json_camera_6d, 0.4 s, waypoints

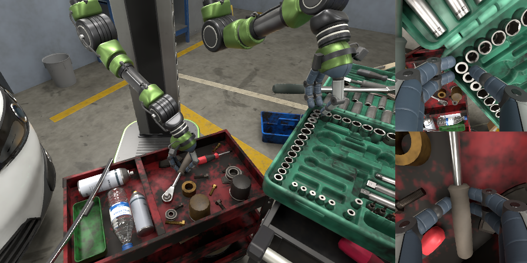R -55 131 861, -5 85 52, -94 -22 27, 19, tips 0 -20 145, 12 16 146, -12 16 146. L 299 -65 574, 9 78 62, 20 59 -78, 19, tips 0 20 146, 12 -16 146, -12 -15 146. Camera 1205, -1 -75 -66
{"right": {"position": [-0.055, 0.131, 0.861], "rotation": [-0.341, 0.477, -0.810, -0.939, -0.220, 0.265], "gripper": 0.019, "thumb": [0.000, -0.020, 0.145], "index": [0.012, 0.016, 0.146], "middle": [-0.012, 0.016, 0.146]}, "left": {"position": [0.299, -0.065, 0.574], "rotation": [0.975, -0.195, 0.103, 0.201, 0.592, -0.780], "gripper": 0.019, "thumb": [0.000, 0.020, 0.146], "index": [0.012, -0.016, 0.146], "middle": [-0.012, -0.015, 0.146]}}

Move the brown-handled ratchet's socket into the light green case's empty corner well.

{"right": {"position": [-0.055, 0.132, 0.862], "rotation": [-0.341, 0.477, -0.810, -0.939, -0.220, 0.266], "gripper": 0.004, "thumb": [0.000, 0.005, 0.135], "index": [0.012, -0.005, 0.136], "middle": [-0.012, -0.005, 0.136]}, "left": {"position": [0.299, -0.086, 0.555], "rotation": [0.975, -0.195, 0.103, 0.201, 0.592, -0.780], "gripper": 0.020, "thumb": [0.000, 0.020, 0.146], "index": [0.012, -0.018, 0.146], "middle": [-0.012, -0.018, 0.146]}}
